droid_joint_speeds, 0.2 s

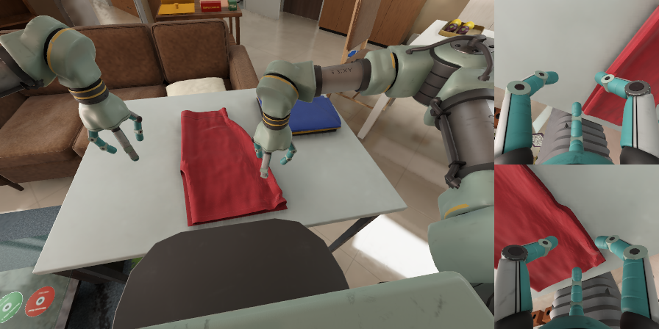R joints 99 33 -103 114 -116 96 19, 444 -129 85, 0 0 -100, -86 -52 0, 65, tips 0 -41 146, 35 20 146, -35 21 147. L joints 98 45 -91 101 -121 115 -12, 501 243 150, 0 0 -100, 87 -49 0, 64, tips 0 40 147, 35 -20 147, -34 -20 147. Torso joints 253. Base. Head -9 52. Camera 101 -11 531, 61 -9 -79, -15 -99 0

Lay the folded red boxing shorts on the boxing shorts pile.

[-0.02, -0.02, 0.02, -0.12, 0.03, -0.03, -0.09, 0.54, 0.000, 0.000, 0.000, 0.000, 0.000, 0.000, 0.000, 0.000, 0.000, -0.07, -0.09, 0.04, -0.05, 0.02, -0.05, 0.07, 0.55, 0.000, 0.000, 0.000, 0.000, 0.000, 0.000, 0.000, 0.000, 0.000, 0.000, 0.000, 0.000, 0.00, 0.00, 0.00]
